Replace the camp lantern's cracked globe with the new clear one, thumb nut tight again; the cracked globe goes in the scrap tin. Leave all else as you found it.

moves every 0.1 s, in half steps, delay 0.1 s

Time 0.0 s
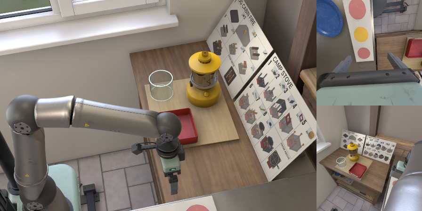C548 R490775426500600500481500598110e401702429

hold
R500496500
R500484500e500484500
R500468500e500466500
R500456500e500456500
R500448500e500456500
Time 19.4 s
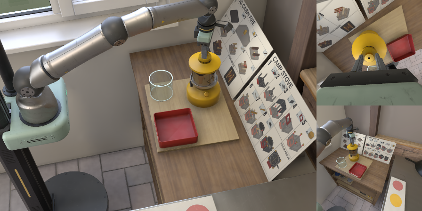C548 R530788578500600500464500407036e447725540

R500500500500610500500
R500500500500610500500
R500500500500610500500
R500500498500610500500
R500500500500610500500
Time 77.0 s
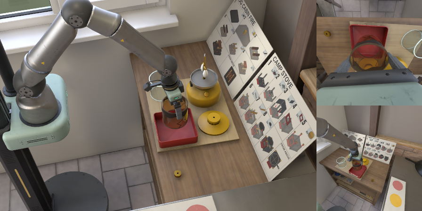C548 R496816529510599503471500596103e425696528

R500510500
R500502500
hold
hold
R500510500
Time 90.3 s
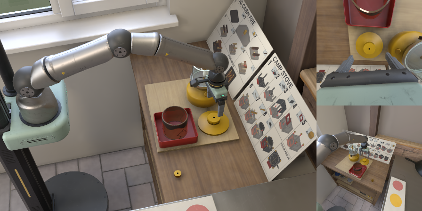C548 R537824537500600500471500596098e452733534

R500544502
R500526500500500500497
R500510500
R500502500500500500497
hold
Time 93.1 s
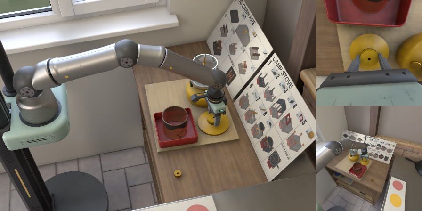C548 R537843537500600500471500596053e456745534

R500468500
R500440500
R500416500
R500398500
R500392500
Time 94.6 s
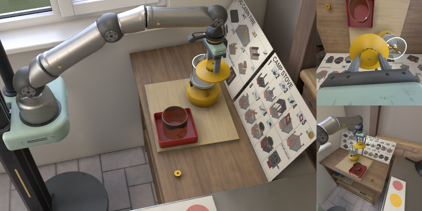C548 R534779553500600500471500596053e444720541

R484500595
R484504581
R489520556
R494534535
R498532514
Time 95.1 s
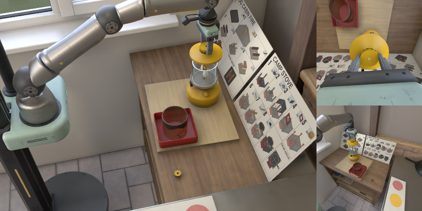C548 R530781576500600500471500596053e443721552

R499520504
R498508500
hold
hold
hold
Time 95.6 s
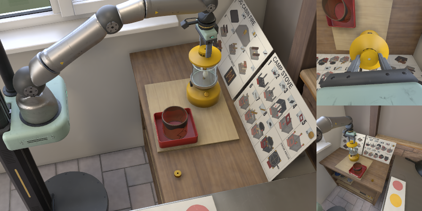C548 R529785578500600500471500596053e443721552

hold
R500502500
R502506500
R500510500
R500510500
R500510500
R500510500
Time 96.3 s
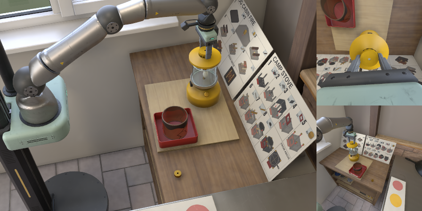C548 R530787578500600500471500596053e443722552

R500510500
R500508500
R500510500
R500510500
R500510500
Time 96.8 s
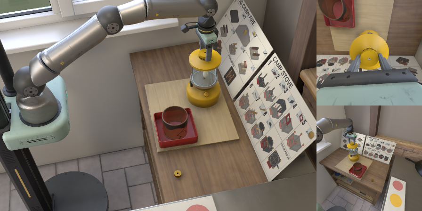C548 R530790578500600500471500596053e443722552

R500510500
R500510500
R500510500
R500510500
R500510500
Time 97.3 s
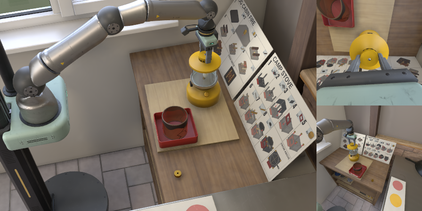C548 R530793578500600500471500596053e444723553

R500510500
R500510500
R500508498
R500500500
hold
hold
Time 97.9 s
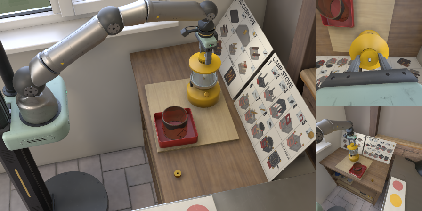C548 R530794578500600500471500596053e444723553

hold
hold
hold
R500500500500500500519
hold
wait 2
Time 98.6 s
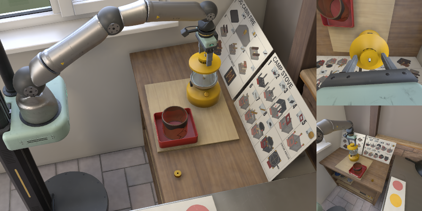C548 R530794578500600500471500596072e444723553

hold
R500490500
R500476500
R497458494
R497446488500496500500
R490454467500484498500
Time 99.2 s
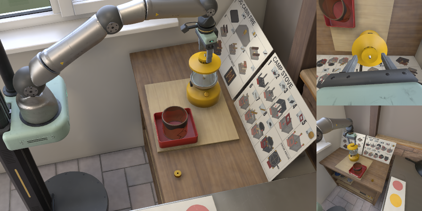C548 R529788577500600500471500596072e443722552

R480478438500472500500
R470494409500462500500
R466504389500454500483
R461512382498452500500
R461522384498456500500
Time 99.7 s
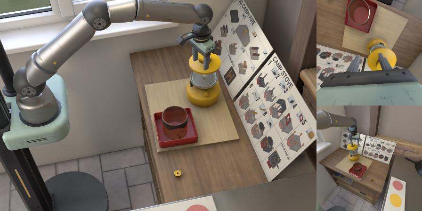C548 R521784552501600500437500578055e434705537

R464534388500462500500
R464546390500468500500
R466554391500472500500
R467558395500476500500
R467560395500478500500
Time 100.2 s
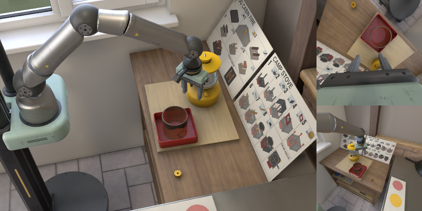C548 R512797521501600501417500556055e429700522

R467560395498478500500
R467560395498478500500
R467560397500478500500
R465562398500478500500
R467564397500478500500
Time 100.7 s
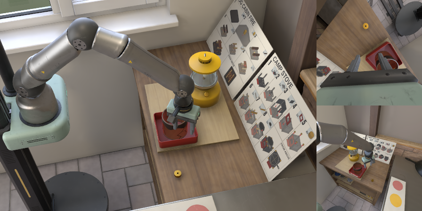C548 R502814493501600500407500537055e429704506

R471572411500480500500
R479582430500486500500
R486582455498490500500
R493574479
R497556492
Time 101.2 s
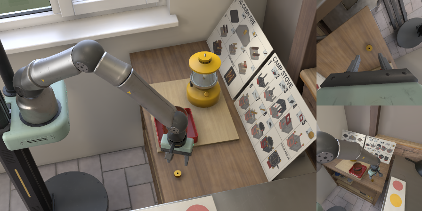C548 R497833477500600500403500525055e432712495

R500536498
R500518500
hold
hold
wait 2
R500514500500500500487
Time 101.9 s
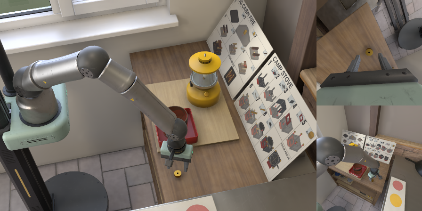C548 R497840476500600500403500525055e435717494

R500528500
R500540500
R500542500
R500536500
R500524500
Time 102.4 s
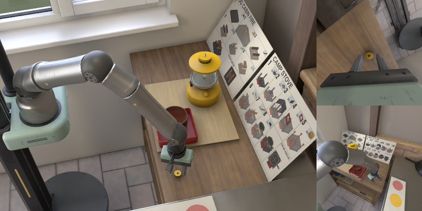C548 R497848476500600500403500525042e438722493

hold
hold
R502500500500500500477
hold
hold
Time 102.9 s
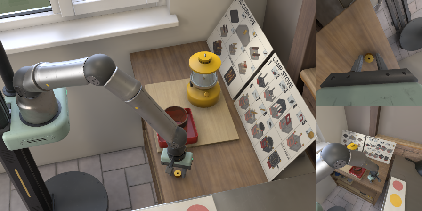C548 R497851476500600500403500525027e439724492

hold
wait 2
R500484500
R500466502
R501434504500498500500
R503410512500496500500
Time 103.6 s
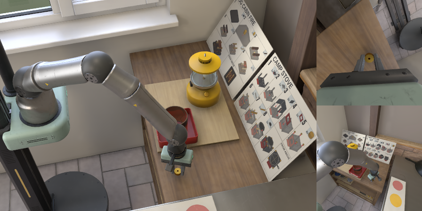C548 R497844477500600500403500524027e436719493

R510398533500488500500
R517402556500480500500
R524412578500474502500
R527422587500470502500
R532428593500468500500
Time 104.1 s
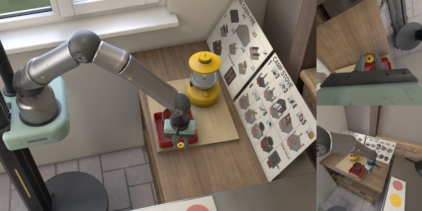C548 R502818493500600500400500505027e429706503

R532428593502466500500
R530428595502466500500
R530428595500468500500
R530428595500468500500
R530428593500466500500
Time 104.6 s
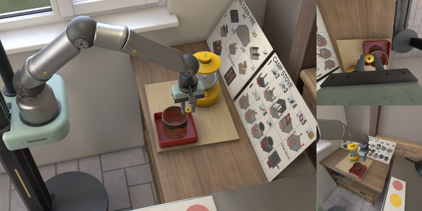C548 R510800516501600500403501477027e428702511

R530430593500466500500
R530432597500464500500
R533442601500456500500
R536454606500448500500
R538472612500436500500
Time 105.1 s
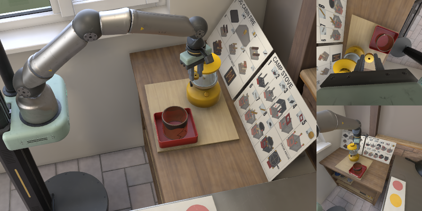C548 R518782543500600500418500442027e431703521

R536486612500428500500
R534496607500428500500
R532502597500432500500
R526508577502444500500
R519512558502458500500
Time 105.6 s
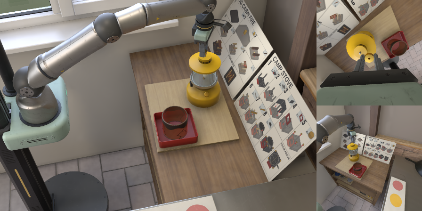C548 R528780572499600500470500405027e443717535

R510512531500476498500
R504516514500490498500
R500510502
R502504500
hold
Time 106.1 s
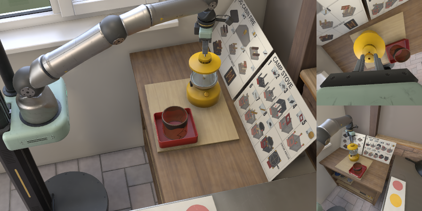C548 R530783578500600501486501401027e447724541

hold
hold
R500502498
R500508498
R500510500
R500510500
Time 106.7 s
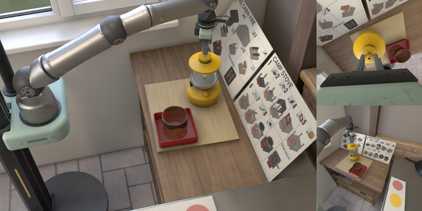C548 R530784578500600501485501401027e447724541

R498510500
R500512500
R500512500
R500510500
R500510500
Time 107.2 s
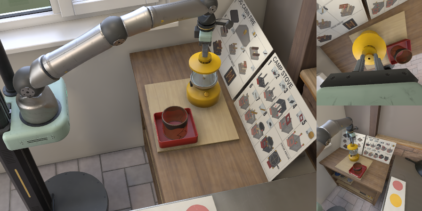C548 R530787578500600500485500401027e447724540

R500512500
hold
R500500500
hold
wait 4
R500500498500546502500
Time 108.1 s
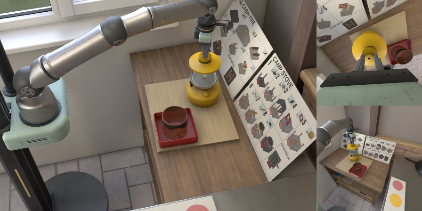C548 R530788578500600501485501401027e447725540

R500500498500594502500
R500500500500610500500
R500500500500610500500
R500500500500610502500
R500500500500610502500
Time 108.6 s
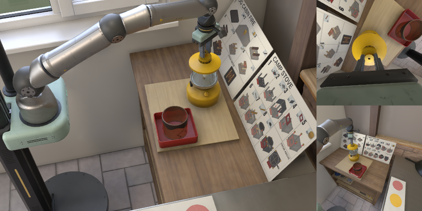C548 R530788578500600501421501439027e446723543

R500500500500610502500
R500500500500610502500
R500500500500610502500
R500500500500610502500
R500500500500608502500
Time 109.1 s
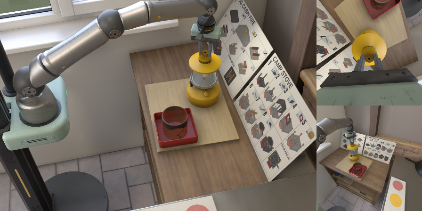C548 R529788578500600501412500547027e444721547

R502500500500610502500
R502500500500610500500
R502500500500610500500
R502500500502610500500
R502500500502610500500
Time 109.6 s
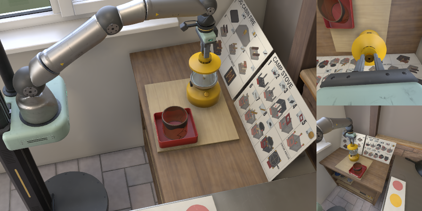C548 R529788578501600500486500599027e443721551

R502500500502610500500
R502500500502610500500
R502500498500610500500
R502500498500610500500
R502500498500610500500
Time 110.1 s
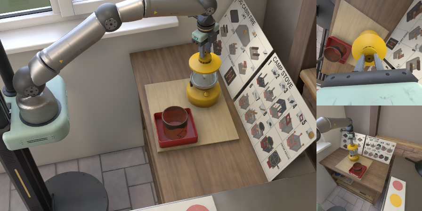C548 R529788578500600500579500562027e442721556

R502500498500610500500
R502500498500610500500
R500500498500610500500
R500500498500610500500
R500500498500602500500
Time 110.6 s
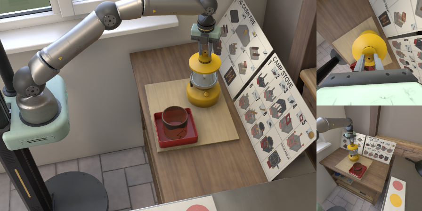C548 R530788578500600500588500453027e441723561

R500500498500564500500
hold
hold
R500500498500500500500
hold
R500500498500500500510
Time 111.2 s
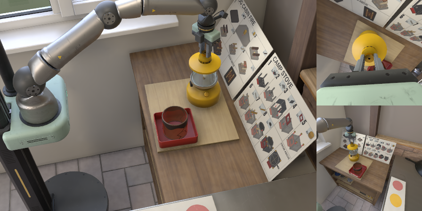C548 R530788578500600500564500423027e441723562

R500500498500500500509
R500500500500492500500
R500500502500456500500
R500500500500418500500
R500500500500402500500
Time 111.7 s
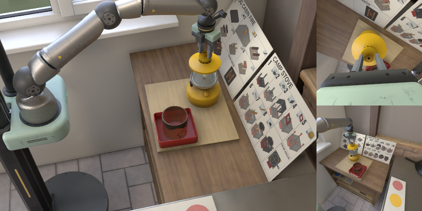C548 R530788578500600500574500433036e441723561

R500500500500398500500
R500500500500398500500
R500500500500398500500
R500500500500398500500
R500500500500398500500
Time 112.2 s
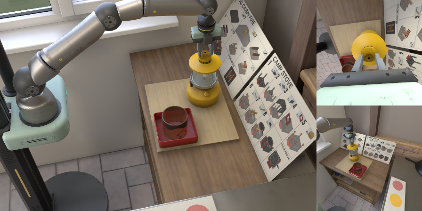C548 R530788578500600500598499522036e442722557

R500500500500398500500
R500500500500398500500
R500500500500398498500
R500500500500398498500
R500498500500398500500
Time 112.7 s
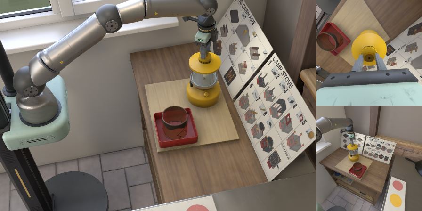C548 R530788578501600501537499593036e442721553

R500500500500398500500
R500500500500398500500
R500500500500398498500
R500500500500398498500
R498498500498400500500
